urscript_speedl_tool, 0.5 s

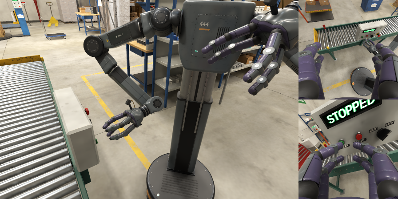R -168 532 578, -79 21 -57, -49 35 80, 26, tips 22 -23 176, 22 22 176, -22 23 176, -22 -23 176. L 207 146 410, -75 65 -16, -24 -5 97, 151, tips 22 88 176, 22 -88 176, -22 -88 176, -22 88 176. Camera 1611, 1 52 85, 100 -3 0

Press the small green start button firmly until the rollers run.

speedl(in_tool([-0.005, -0.053, 0.026, -0.02, -0.06, -0.16]), a=5) # right
rq_move(211) # right
set_thumb([0.000, 0.000, 0.000]) # right
set_index([0.000, 0.000, 0.000]) # right
set_middle([0.000, 0.000, 0.000]) # right
set_ring([0.000, 0.000, 0.000]) # right
speedl(in_tool([0.000, -0.001, 0.000, 0.00, 0.00, 0.00]), a=5) # left
rq_move(0) # left
set_thumb([0.000, 0.000, 0.000]) # left
set_index([0.000, 0.000, 0.000]) # left
set_middle([0.000, 0.000, 0.000]) # left
set_ring([0.000, 0.000, 0.000]) # left
